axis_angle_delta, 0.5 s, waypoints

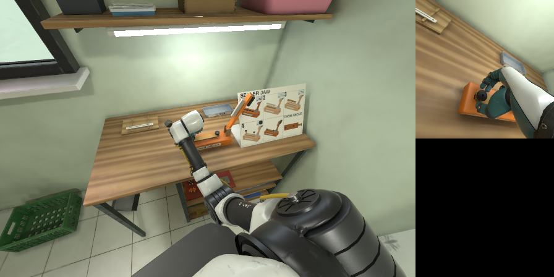R 561 -292 884, 1 1 -100, 85 -53 0, 32, tips 15 23 124, 24 70 125, 6 70 125, -10 40 65, -22 40 58. Base. Head -34 45. Camera 76 -49 1449, 56 -39 -73, -56 -83 2

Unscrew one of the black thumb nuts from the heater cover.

position: 0.0 0.1 -0.1; rotation: -0.01 0.01 -1.00 67.7; gripper: 3.2; thumb: 0.0 0.1 0.0; index: 0.0 0.1 0.0; middle: 0.0 -0.1 0.0; ring: 0.0 0.0 0.0; little: 0.0 0.0 0.1
head: 0.1 0.1
